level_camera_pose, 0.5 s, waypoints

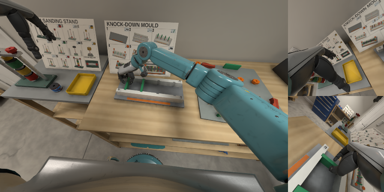R -98 411 379, -4 100 0, -99 -4 16, 11, tips 15 28 124, 15 65 126, 7 44 67. L -337 170 328, 0 100 0, 18 0 -98, 96, tips 15 12 123, 21 -106 124, 4 -106 125. Base. Camera 1292, 0 82 57, 100 0 0
R476603345496600500401496516011t500500500i500500500m500500500 L416543332500600500518500402096t500500500i500500500m500500500 B500500500

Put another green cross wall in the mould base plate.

R483595346497600501401497516013t500499500i500501500m500498506 L416542332500600500518500402096 B500501500
